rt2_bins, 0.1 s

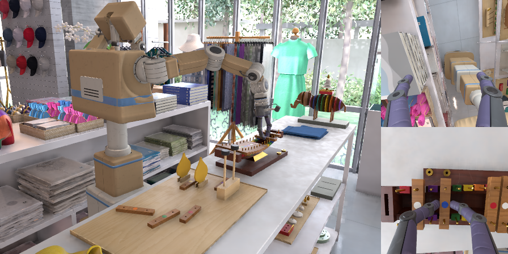R 443 -569 92, 1 -21 -98, -100 -4 0, 18, tips 0 -17 145, 0 18 146. L 332 240 255, 0 0 -100, 0 -100 0, 126, tips 0 75 146, 0 -74 147. Base. Camera -824 -1276 498, 70 66 -25, 69 -73 1

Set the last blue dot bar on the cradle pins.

0 128 128 128 128 128 128 209 128 128 128 128 128 128 128 128 128 128 128 128 0 128 128 128 128 128 128 128 128 128
